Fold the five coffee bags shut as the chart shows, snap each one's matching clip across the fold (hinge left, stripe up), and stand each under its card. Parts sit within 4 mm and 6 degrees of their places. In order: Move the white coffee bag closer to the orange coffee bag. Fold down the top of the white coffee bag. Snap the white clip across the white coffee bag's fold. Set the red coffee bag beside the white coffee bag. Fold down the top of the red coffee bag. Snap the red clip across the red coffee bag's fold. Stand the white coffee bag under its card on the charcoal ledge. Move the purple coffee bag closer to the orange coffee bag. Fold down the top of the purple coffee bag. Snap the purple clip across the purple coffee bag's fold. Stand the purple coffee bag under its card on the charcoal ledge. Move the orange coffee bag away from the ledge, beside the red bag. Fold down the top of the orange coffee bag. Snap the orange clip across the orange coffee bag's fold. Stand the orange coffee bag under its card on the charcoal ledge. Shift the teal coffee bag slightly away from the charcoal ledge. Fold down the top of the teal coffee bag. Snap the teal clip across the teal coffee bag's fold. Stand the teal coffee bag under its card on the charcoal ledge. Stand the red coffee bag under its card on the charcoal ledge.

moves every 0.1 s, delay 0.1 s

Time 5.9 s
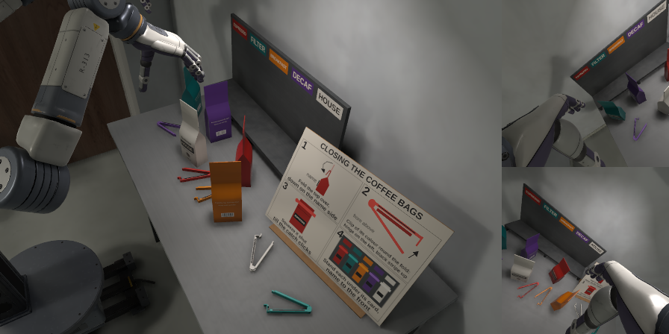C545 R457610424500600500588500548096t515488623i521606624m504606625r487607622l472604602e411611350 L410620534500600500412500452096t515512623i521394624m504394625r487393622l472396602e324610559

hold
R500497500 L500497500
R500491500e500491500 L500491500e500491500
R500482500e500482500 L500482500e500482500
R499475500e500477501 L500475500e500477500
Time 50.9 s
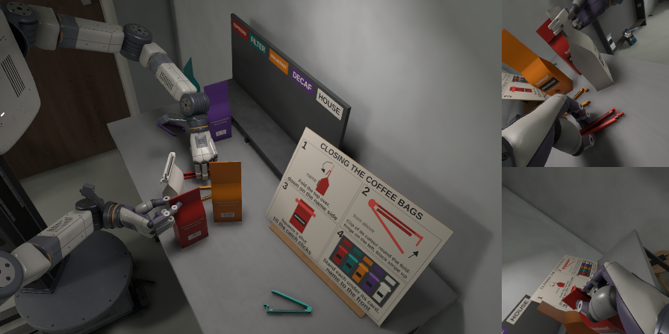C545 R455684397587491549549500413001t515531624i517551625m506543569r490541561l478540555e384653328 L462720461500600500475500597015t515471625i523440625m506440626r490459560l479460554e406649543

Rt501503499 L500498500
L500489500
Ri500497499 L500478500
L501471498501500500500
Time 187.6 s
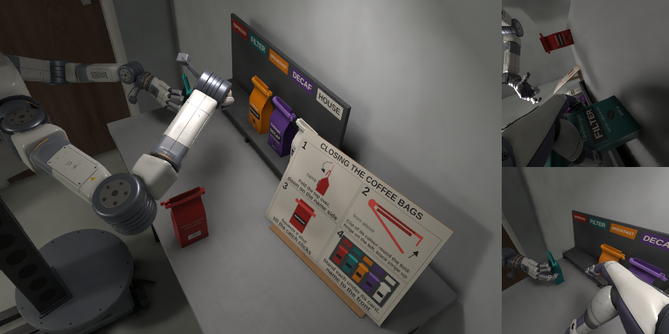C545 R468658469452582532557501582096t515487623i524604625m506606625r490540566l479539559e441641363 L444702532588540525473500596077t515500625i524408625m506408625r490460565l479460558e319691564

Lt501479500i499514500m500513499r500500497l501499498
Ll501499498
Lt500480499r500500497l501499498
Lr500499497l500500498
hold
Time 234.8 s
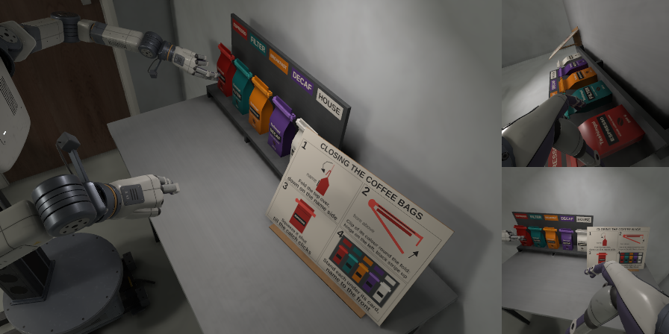C545 R446646374480582554594501534096t515487623i524604625m506606625r490540566l479539559e361629304 L463683558580539545451499587096t515513623i524394624m506393625r490460566l479461559e336653578

L462481479
L459480477
L461482478
L469485482
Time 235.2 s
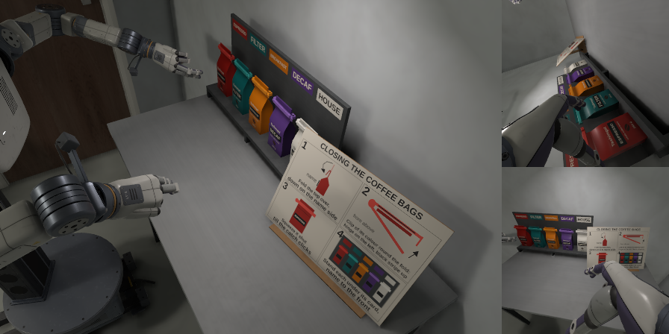C545 R445646374480582554594501534096t515487623i524604625m506606625r490540566l479539559e361629304 L447675550580539545451499587096t515513623i524394624m506393625r490460566l479461559e324647581

L477489487
L488494493
L496499498
hold
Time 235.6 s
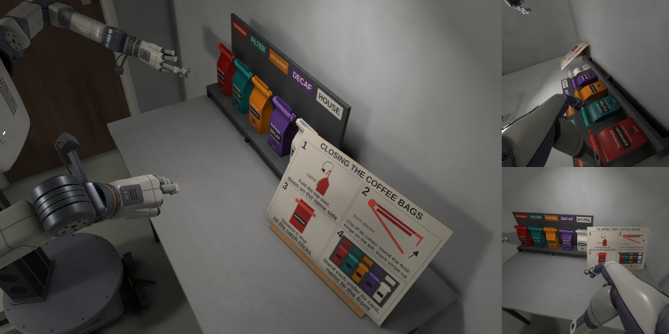C545 R445646374480582554594501534096t515487623i524604625m506606625r490540566l479539559e361629304 L439671545580539545451499587096t515513623i524394624m506393625r490460566l479461559e318638582

hold
hold
hold
hold
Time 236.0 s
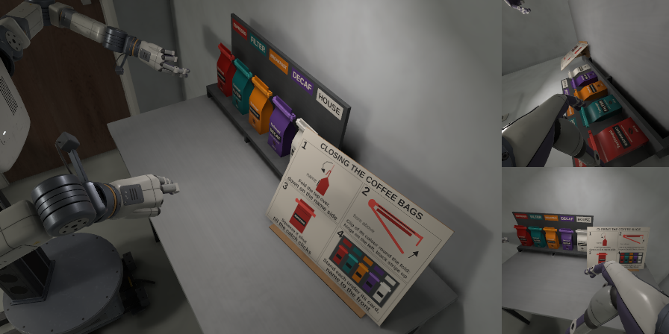C545 R445646374480582554594501534096t515487623i524604625m506606625r490540566l479539559e361629304 L439671545580539545451499587096t515513623i524394624m506393625r490460566l479461559e318638582

hold
hold
hold
hold
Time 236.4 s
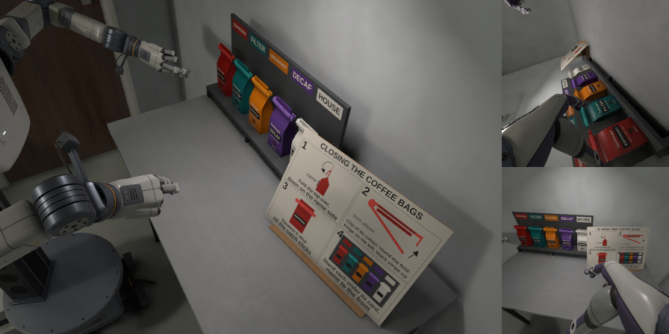C545 R445646374480582554594501534096t515487623i524604625m506606625r490540566l479539559e361629304 L439671545580539545451499587096t515513623i524394624m506393625r490460566l479461559e318638582

done
